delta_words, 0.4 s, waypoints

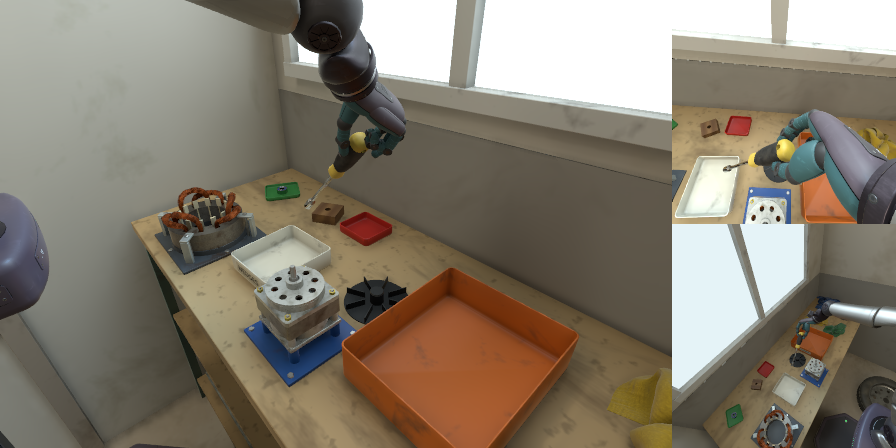R 23 200 561, -31 87 39, 91 15 39, 32, tips 13 25 125, 23 66 125, 6 78 125, -10 40 65, -22 39 59. Base. Camera 1360, -3 51 86, 100 5 0

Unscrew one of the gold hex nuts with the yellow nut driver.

R up 7 away 1 tipaway 2 tipleft 1 close 15t504515496i499487496m500500500r500500500l500500499
